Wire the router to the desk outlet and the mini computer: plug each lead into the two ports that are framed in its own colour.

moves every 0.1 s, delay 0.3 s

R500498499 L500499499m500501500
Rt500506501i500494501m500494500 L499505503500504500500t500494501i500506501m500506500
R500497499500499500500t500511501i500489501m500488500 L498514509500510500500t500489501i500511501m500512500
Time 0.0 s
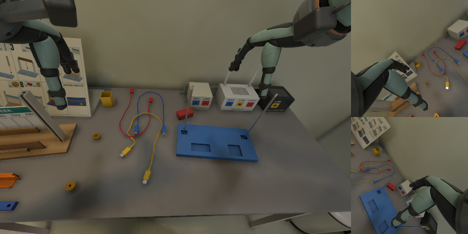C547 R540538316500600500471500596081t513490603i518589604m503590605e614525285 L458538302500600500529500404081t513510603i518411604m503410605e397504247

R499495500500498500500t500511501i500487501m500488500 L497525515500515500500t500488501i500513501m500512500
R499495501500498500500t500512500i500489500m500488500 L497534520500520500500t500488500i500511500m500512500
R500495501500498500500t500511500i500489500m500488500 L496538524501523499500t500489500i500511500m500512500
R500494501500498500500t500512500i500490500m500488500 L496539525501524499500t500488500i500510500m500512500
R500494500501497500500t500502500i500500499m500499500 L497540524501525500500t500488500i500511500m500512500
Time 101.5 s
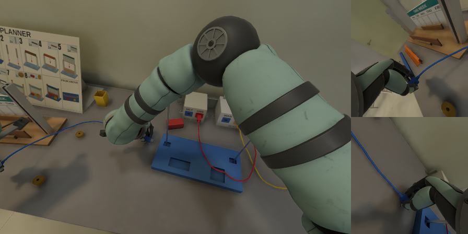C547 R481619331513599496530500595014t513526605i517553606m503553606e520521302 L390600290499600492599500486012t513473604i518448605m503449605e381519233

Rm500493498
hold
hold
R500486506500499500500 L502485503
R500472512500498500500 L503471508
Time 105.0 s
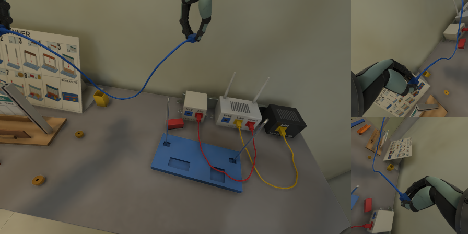C547 R513529345509599511421500562012t513528604i518552605m504553606e591502292 L422525323492600502478500403012t512473604i517448605m504449605e389508238

hold
B501498496
B504493483
B507486467
B510480452
B513475442
B514473438
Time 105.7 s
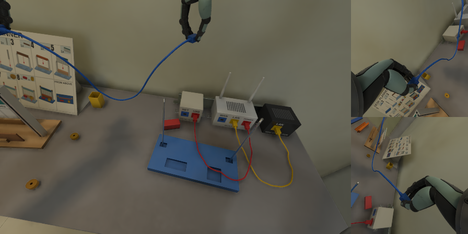C547 R513529346509599511421500562012t513528604i518552605m504553606e593502294 L422525323493600502478500403012t512473604i517448605m504449605e390508240

B513474439
B511478446
Rm500493497 B508483459
B505489475
B502496490
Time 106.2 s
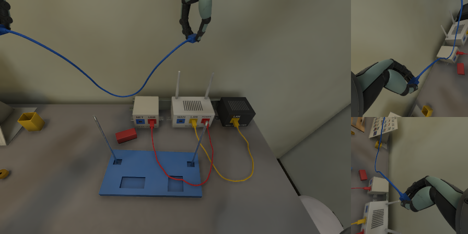C547 R513530345508599510421500562012t513528604i518552605m504553606e588502292 L422525323492600501478499403012t512473604i517448605m504449605e386507234

hold
hold
Lt502485495
hold
hold
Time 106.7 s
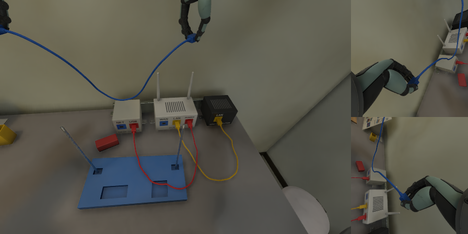C547 R513529345509599511421500562012t513528604i518552605m503552605e591502293 L422525323492600502478500403012t512473604i517448605m504449605e388508238

hold
hold
R497508495500495500500 L507508499500507500500
R495519492501490500500 L517519500500516500500
R493529490501486500500 L525528501501523500500
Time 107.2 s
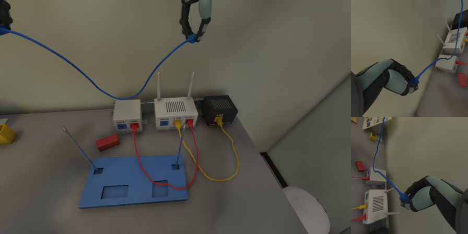C547 R513529345508599511421500562012t513528604i518552605m503552605e591502292 L422525323492600502478500403012t513473604i517448605m504449605e388508238

R491535488500482501500 L530533501501527500500
R490538486500480501500 L532535501501529500500
R490540486500480500500 L532536501501530499500
R490540486500480501500 L532537501500531499500
R490540485501480501500e499517510 L531537501500530500500
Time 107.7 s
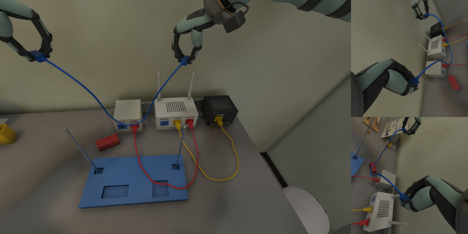C547 R509544341505599514408499540012t513528604i518552605m503552605e594508295 L434539324493600505443500418012t513473604i517448605m504449605e387515242

R490540486501481501500 L531538501501529499500
R491540487500482501500 L529540500501527499500
R492542489500484501500 L523544500500522500500
R493542491500487500500 L518546501500518500500e511529517
R495542492500490500500 L512547500501512499500e508528512
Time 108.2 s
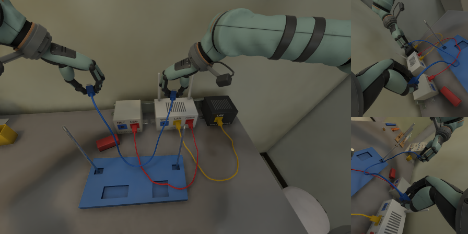C547 R503568334498599516400498503012t513528604i518552605m503552605e595518300 L452562326498600509407502462012t513473604i517448605m504449605e389530255

R496542494500493501500 L507548499501506500500
R498539496500496500500e494518508 L503547498500503500500
R500537497 L501545498
R500531498 L499539499
R500526499 L500533499
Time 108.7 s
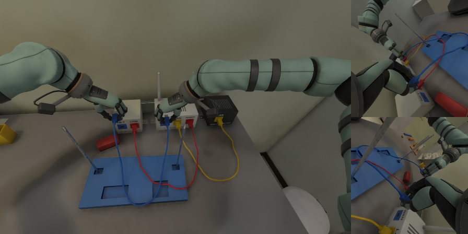C547 R500592330494599515402497483012t513528604i518552605m503552605e592531306 L460589326500600510401502487012t513473604i517448605m504449605e394546262

R500520499 L500525499
R500514498 L500517498
R500506499 L500508498
R500501499
hold
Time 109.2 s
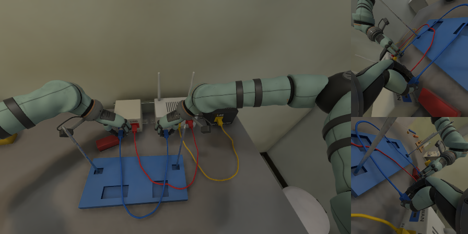C547 R500608330495599515402498482012t513528604i518552605m503552605e590539308 L460608326501600509401502487012t513473604i517448605m504449605e395559261

hold
hold
hold
Ri498489496m501492496 L499498499
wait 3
Rt500515495i500489497m500494498
